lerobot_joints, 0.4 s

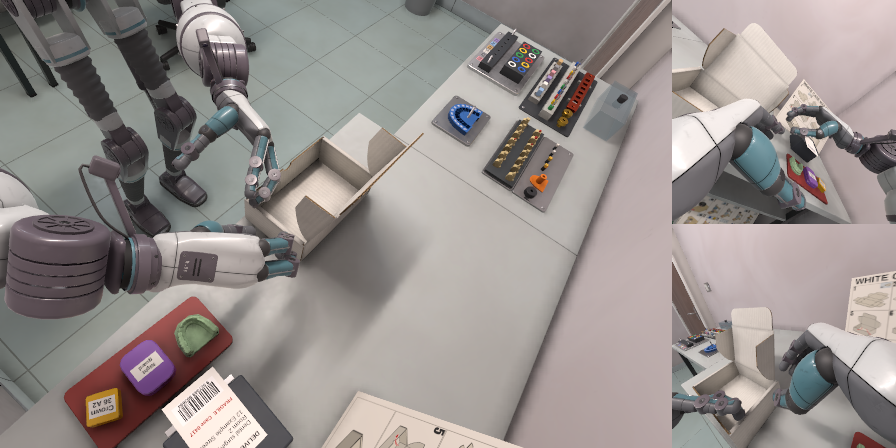R joints 46 46 -22 89 97 -54 -2, 752 -266 983, -6 71 -71, 94 27 19, 35, tips 22 32 153, 30 86 154, 6 88 154. L joints 21 2 -33 110 11 -29 76, 615 -216 962, 25 -95 -18, -97 -25 -2, 110, tips 22 7 153, 30 -121 156, 0 -124 155. Torso joints 517. Base. Camera 926 -480 1498, -18 50 -85, 80 58 18
{"right_j1.pos": 45.8, "right_j2.pos": 46.1, "right_j3.pos": -21.8, "right_j4.pos": 88.8, "right_j5.pos": 96.6, "right_j6.pos": -54.4, "right_j7.pos": -1.7, "right_grip.pos": 29, "right_thumb_x.pos": 21.6, "right_thumb_y.pos": 32.0, "right_thumb_z.pos": 152.7, "right_index_x.pos": 29.5, "right_index_y.pos": 86.2, "right_index_z.pos": 154.2, "right_middle_x.pos": 5.7, "right_middle_y.pos": 87.8, "right_middle_z.pos": 153.9, "left_j1.pos": 20.5, "left_j2.pos": 2.1, "left_j3.pos": -33.3, "left_j4.pos": 110.3, "left_j5.pos": 10.5, "left_j6.pos": -29.3, "left_j7.pos": 76.0, "left_grip.pos": 92, "left_thumb_x.pos": 22.1, "left_thumb_y.pos": 7.3, "left_thumb_z.pos": 153.2, "left_index_x.pos": 29.6, "left_index_y.pos": -121.3, "left_index_z.pos": 156.0, "left_middle_x.pos": -0.4, "left_middle_y.pos": -124.5, "left_middle_z.pos": 154.8, "t1.pos": 516.8, "forward.pos": 0.0, "left.pos": 0.0, "turn_left.pos": 0.0}

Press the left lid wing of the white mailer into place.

{"right_j1.pos": 41.9, "right_j2.pos": 47.9, "right_j3.pos": -19.9, "right_j4.pos": 96.2, "right_j5.pos": 96.9, "right_j6.pos": -55.0, "right_j7.pos": -16.7, "right_grip.pos": 30, "right_thumb_x.pos": 21.6, "right_thumb_y.pos": 29.8, "right_thumb_z.pos": 153.2, "right_index_x.pos": 29.8, "right_index_y.pos": 85.9, "right_index_z.pos": 154.9, "right_middle_x.pos": 5.7, "right_middle_y.pos": 85.8, "right_middle_z.pos": 153.9, "left_j1.pos": 21.6, "left_j2.pos": 10.6, "left_j3.pos": -29.1, "left_j4.pos": 116.1, "left_j5.pos": 15.1, "left_j6.pos": -34.3, "left_j7.pos": 76.2, "left_grip.pos": 70, "left_thumb_x.pos": 21.4, "left_thumb_y.pos": -10.0, "left_thumb_z.pos": 153.6, "left_index_x.pos": 29.6, "left_index_y.pos": -112.8, "left_index_z.pos": 154.7, "left_middle_x.pos": 5.7, "left_middle_y.pos": -109.5, "left_middle_z.pos": 154.8, "t1.pos": 516.8, "forward.pos": 0.0, "left.pos": 0.0, "turn_left.pos": 0.0}
